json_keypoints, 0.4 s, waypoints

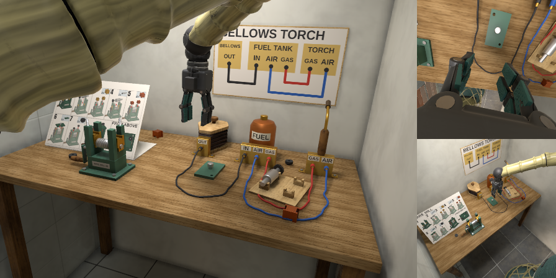R 807 -244 217, 0 1 -100, -21 -98 -1, 56. Base. Camera -70 -508 474, 91 23 -34, 26 -97 3
{"arm": {"points": [807.1, -245.1, 336.5, 814.7, -207.2, 216.8, 798.7, -281.4, 216.3]}, "base": [0.0, 0.0, 0.000]}

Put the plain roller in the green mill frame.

{"arm": {"points": [825.5, -378.7, 285.1, 836.2, -342.3, 165.1, 814.2, -415.1, 165.2]}}
